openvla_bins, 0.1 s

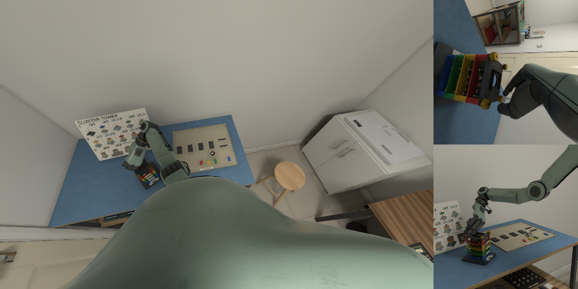R -505 114 848, -72 39 57, 4 85 -53, 11, tips 19 35 149, 21 78 150, 8 52 89, -13 48 80. Base. Camera 941, 0 -53 -85

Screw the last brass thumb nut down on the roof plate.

128 129 129 128 128 128 25 128 128 128 128 128 128 128 128 128 128 128 128 128 128 128
